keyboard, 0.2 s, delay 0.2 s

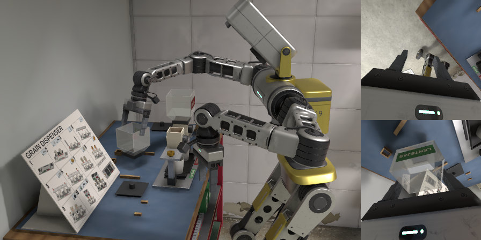R -211 687 1749, -22 94 -26, 77 1 -64, 95. L 62 651 1220, -1 100 0, -35 0 94, 66. Base. Camera 1628, -1 35 94, 100 3 0

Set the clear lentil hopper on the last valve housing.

R> d17 r46 s12 e6 x10
